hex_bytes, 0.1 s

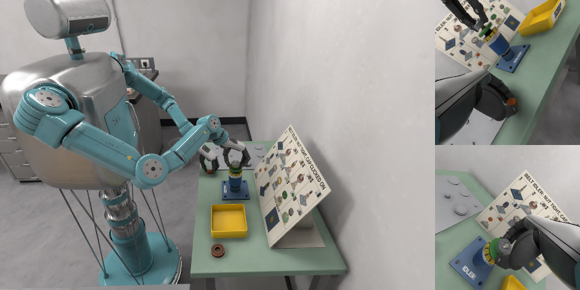R 59 576 776, 0 100 0, 99 0 11, 40, tips 15 19 124, 21 75 125, 4 74 125. L -60 714 906, 0 100 0, -92 0 39, 16, tips 15 -31 124, 21 -62 126, 4 -61 125. Base. Camera 1552, -1 53 85, 100 3 0

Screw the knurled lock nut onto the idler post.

82F85B80F80D80776592E8008008008008008008008008007FC7FB760800800800FC2800800800800800800800800800800800800
